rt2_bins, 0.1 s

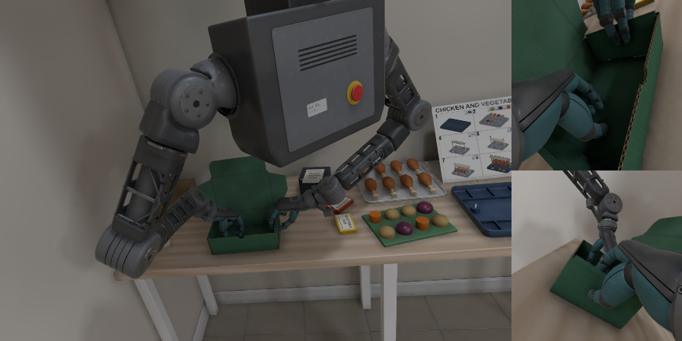R 223 -8 49, 33 42 -85, 54 66 53, 12, tips 15 36 123, 24 63 125, 6 63 125, -10 43 56. L 335 109 18, 0 0 -100, -9 100 0, 24, tips 16 -28 124, 24 -67 126, 6 -66 125, -10 -40 66. Base. Camera -523 441 680, 79 -44 -42, -55 -82 -18

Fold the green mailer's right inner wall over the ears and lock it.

0 128 128 125 126 130 128 254 128 128 128 128 128 128 128 129 128 128 128 128 128 128 128 128 128 128 189 128 128 128 128 128 128 128 128 128 128 128 128 128 128 128
